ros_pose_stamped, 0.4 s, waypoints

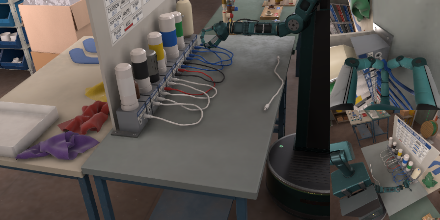R -31 -593 41, 27 -80 -54, 40 60 -69, 11, tips 0 -12 135, 13 7 135, -13 7 135. Base. Camera 1917 -52 850, -80 -33 -50, -31 94 -12
pose: {position: {x: -0.0312, y: -0.5929, z: 0.0414}, orientation: {x: 0.123, y: 0.868, z: -0.429, w: 0.216}}
gripper: {position: 0.0107}
thumb: {thumb_x: 0.0000, thumb_y: -0.0118, thumb_z: 0.1353}
index: {index_x: 0.0126, index_y: 0.0073, index_z: 0.1348}
middle: {middle_x: -0.0126, middle_y: 0.0073, middle_z: 0.1351}
base: {forward: 0.0000, left: 0.0000, turn_left: 0.000}

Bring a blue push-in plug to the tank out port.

pose: {position: {x: -0.0327, y: -0.5998, z: 0.0411}, orientation: {x: 0.132, y: 0.858, z: -0.450, w: 0.210}}
gripper: {position: 0.0000}
thumb: {thumb_x: 0.0000, thumb_y: -0.0078, thumb_z: 0.1332}
index: {index_x: -0.0084, index_y: 0.0023, index_z: 0.1168}
middle: {middle_x: 0.0084, middle_y: 0.0033, middle_z: 0.1196}
